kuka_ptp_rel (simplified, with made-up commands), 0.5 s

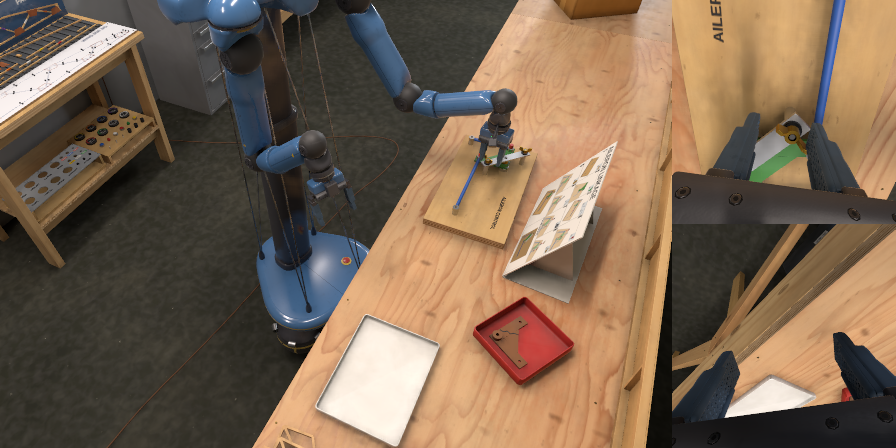R joints 0 -7 140 0 -113 18, 411 -216 169, 35 0 -94, 28 95 11, 94. L joints 14 28 84 0 -112 87, 575 341 110, 0 0 -100, -98 -20 0, 48. Torso joints 838. Base. Camera 1172 -943 1286, -49 46 -74, 72 70 -3

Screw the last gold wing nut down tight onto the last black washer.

R: PTP_REL {A1 0.13, A2 0.01, A3 -0.04, A4 0.07, A5 0.02, A6 -0.08}
L: PTP_REL {A1 0.26, A2 -1.88, A3 1.46, A4 -0.22, A5 0.49, A6 42.54}
L: GRIP(47.7)
